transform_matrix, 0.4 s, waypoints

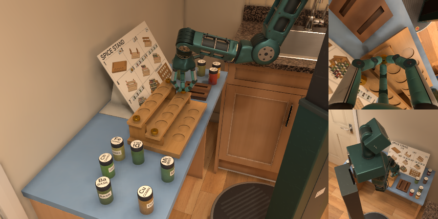R 349 267 92, 1 1 -100, -89 45 0, 13, tips 0 -12 152, 14 8 152, -13 8 152. Base. Camera -497 797 680, 73 -38 -57, -48 -88 -3
matrix: -0.449 -0.893 0.010 0.349 -0.893 0.449 0.009 0.267 -0.012 -0.005 -1.000 0.092; gripper: 0.013; thumb: 0.000 -0.012 0.152; index: 0.014 0.008 0.152; middle: -0.013 0.008 0.152
base: 0.000 0.000 0.000

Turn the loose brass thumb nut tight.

matrix: -0.561 -0.828 0.000 0.348 -0.828 0.561 -0.001 0.265 0.001 0.000 -1.000 0.097; thumb: 0.000 -0.013 0.152; middle: -0.014 0.008 0.153
